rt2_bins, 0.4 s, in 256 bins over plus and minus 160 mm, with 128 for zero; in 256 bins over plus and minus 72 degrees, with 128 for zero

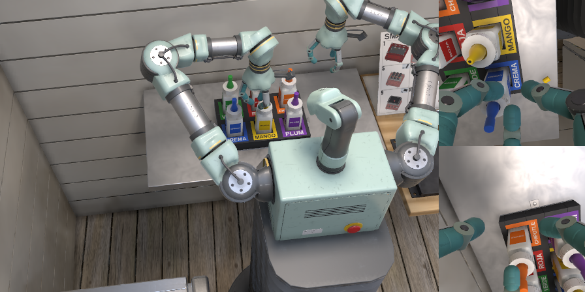R 526 -130 237, 1 1 -100, -73 68 0, 60, tips 0 -38 146, 33 19 146, -33 19 146. L 390 113 233, 0 0 -100, -93 -36 0, 20, tips 0 19 147, 15 -9 146, -15 -8 146. Base. Camera -661 318 1497, 58 -5 -81, -11 -99 -2

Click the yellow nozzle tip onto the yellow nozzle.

0 128 128 128 128 128 128 146 128 128 128 128 128 128 128 128 128 112 155 104 128 128 203 205 128 128 128 128 129 127 128 128 128 128 128 128
